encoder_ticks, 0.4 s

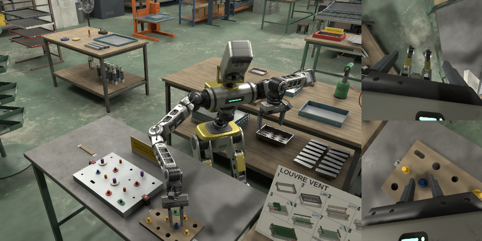R joints 53 61 -54 67 -116 52 15, 591 -509 35, 57 -11 -82, -19 -98 0, 34. L joints 124 18 -95 88 122 -97 71, 402 34 312, 0 0 -100, 0 -100 0, 110. Torso joints 403. Base. Camera 1430 -791 1051, -82 29 -50, 34 94 0
2653,2737,1439,2808,729,2641,2221,34,3456,2257,970,3053,3434,945,2851,110,403,0,0,2048

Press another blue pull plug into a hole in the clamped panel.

2652,2738,1440,2809,730,2640,2221,0,3455,2257,970,3053,3433,945,2851,110,403,0,0,2048
